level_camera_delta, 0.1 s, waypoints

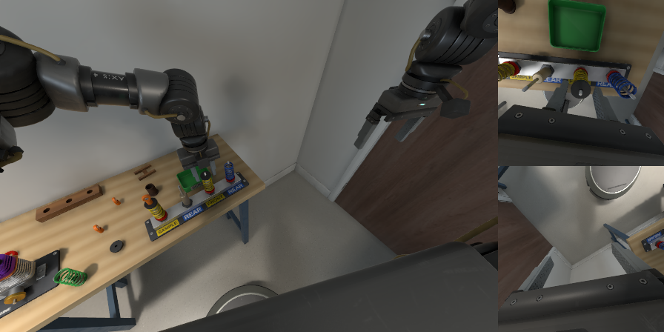R 328 279 335, 0 100 0, -97 0 -23, 110. L -147 455 365, 0 100 1, 88 -1 47, 47. Base. Camera 583, 0 75 66, 100 0 0

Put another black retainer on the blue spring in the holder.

R500500500 L499486500500500500505 B500500500
